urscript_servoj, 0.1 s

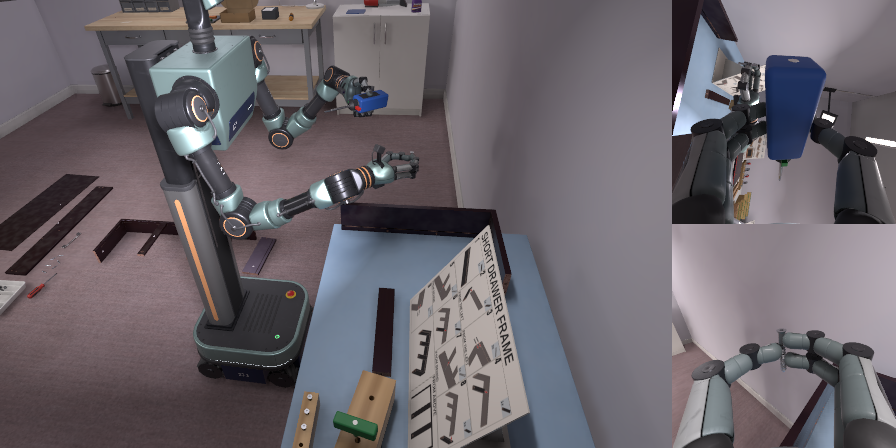R joints 12 3 106 65 -46 38, 644 -98 1106, 77 64 3, 64 -77 2, 1, tips 0 -11 129, 12 7 130, -12 8 130. L joints 9 9 131 70 -65 153, 502 62 1199, 53 -85 1, 9 6 99, 35, tips 0 29 146, 12 -23 144, -12 -23 144. Torso joints 736. Base. Camera 617 -1141 1693, -15 77 -62, 99 16 -4
servoj([0.2175, 0.0474, 1.8429, 1.1280, -0.7957, 0.6640]) # right
rq_move(253) # right
set_thumb([0.000, -0.011, 0.129]) # right
set_index([0.012, 0.007, 0.130]) # right
set_middle([-0.012, 0.008, 0.130]) # right
servoj([0.1633, 0.1507, 2.2885, 1.2248, -1.1324, 2.6744]) # left
rq_move(184) # left
set_thumb([0.000, 0.029, 0.146]) # left
set_index([0.012, -0.023, 0.144]) # left
set_middle([-0.012, -0.023, 0.144]) # left
set_torso([0.736])
set_base([0.000, 0.000, 0.0000])

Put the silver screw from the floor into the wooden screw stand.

servoj([0.2145, 0.0519, 1.8476, 1.1330, -0.7944, 0.6651]) # right
rq_move(255) # right
set_thumb([0.000, -0.009, 0.128]) # right
set_index([0.012, 0.005, 0.129]) # right
set_middle([-0.012, 0.005, 0.129]) # right
servoj([0.1629, 0.1428, 2.2947, 1.2168, -1.1391, 2.6775]) # left
rq_move(215) # left
set_thumb([0.000, -0.011, 0.128]) # left
set_index([0.012, 0.009, 0.128]) # left
set_middle([-0.012, 0.010, 0.128]) # left
set_base([0.018, -0.051, -0.1109])
